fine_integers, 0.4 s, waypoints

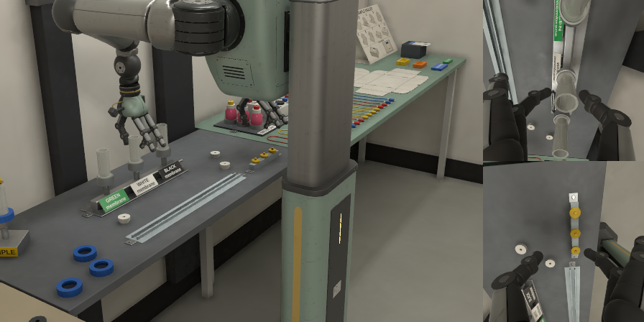R 314 -384 139, -2 0 -100, -100 0 2, 66, tips 0 -43 145, 23 103 129, 0 41 146, -23 102 129. L 495 8 158, -2 0 -100, 100 0 -2, 43, tips 0 34 145, 23 -89 140, 0 -27 147, -23 -90 139. Base. Camera -738 1305 806, 51 -77 -38, -84 -55 -1
31392,-38363,13902,22141,-22124,-269,6589,0,-4281,14496,2303,10303,12869,0,4078,14610,-2303,10226,12912,49516,790,15810,-22062,-22144,262,4345,0,3434,14459,2303,-8880,13989,0,-2680,14651,-2303,-9002,13935,0,0,0

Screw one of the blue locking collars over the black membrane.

31382,-38343,13917,22134,-22119,-248,6570,0,-4221,14494,2303,10323,12839,0,4114,14612,-2303,10234,12903,49553,801,20110,-22058,-22139,248,8099,0,5378,14466,2303,-10119,13001,0,-4818,14648,-2303,-10089,13073,7,-4,-1
